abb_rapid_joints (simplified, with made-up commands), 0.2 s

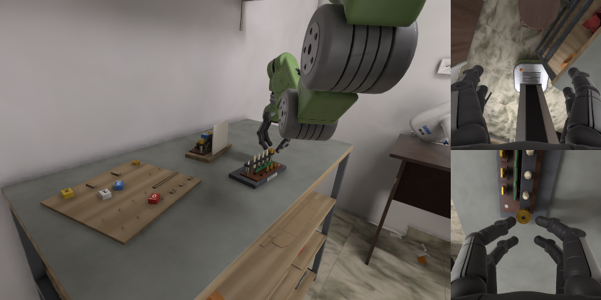R joints 83 16 21 73 128 135 70, 132 -686 73, -2 -6 -100, 91 -41 0, 29, tips 19 -22 146, 18 23 147, -18 21 147, -18 -21 146. L joints -17 -22 86 55 107 163 -146, 452 80 190, 0 0 -100, 0 -100 0, 126, tips 18 74 147, 18 -74 147, -18 -74 147, -18 74 147. Torso joints 804. Base. Camera 190 102 357, 13 -92 -37, -99 -16 6
T_ROB_R: MoveAbsJ [83.2,16.2,20.6,72.9,127.6,135.4,70.0], v10, fine, tool0;
T_ROB_R: g_MoveTo 28.8;
T_ROB_R: Set_thumb [18.6,-22.0,146.4];
T_ROB_R: Set_index [18.4,22.8,146.7];
T_ROB_R: Set_middle [-18.4,21.4,146.6];
T_ROB_R: Set_ring [-18.4,-21.1,146.4];
T_ROB_L: MoveAbsJ [-17.4,-22.3,85.5,54.7,106.6,163.1,-146.0], v10, fine, tool0;
T_ROB_L: g_MoveTo 126.1;
T_ROB_L: Set_thumb [18.4,74.0,146.6];
T_ROB_L: Set_index [18.4,-74.1,146.5];
T_ROB_L: Set_middle [-18.4,-74.1,146.5];
T_ROB_L: Set_ring [-18.4,74.1,146.5];
Set_torso [804.2];
Set_base [0.0,0.0,0.0];

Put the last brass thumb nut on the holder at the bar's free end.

T_ROB_R: MoveAbsJ [83.2,16.3,20.7,72.7,127.5,135.5,69.7], v10, fine, tool0;
T_ROB_R: g_MoveTo 31.1;
T_ROB_R: Set_thumb [18.6,-22.7,146.3];
T_ROB_R: Set_index [18.4,23.4,146.6];
T_ROB_R: Set_middle [-18.4,22.0,146.8];
T_ROB_R: Set_ring [-18.4,-21.9,146.6];
T_ROB_L: MoveAbsJ [-17.6,-22.4,85.7,54.7,106.5,163.2,-145.9], v10, fine, tool0;
Set_base [-0.1,-0.1,0.0];
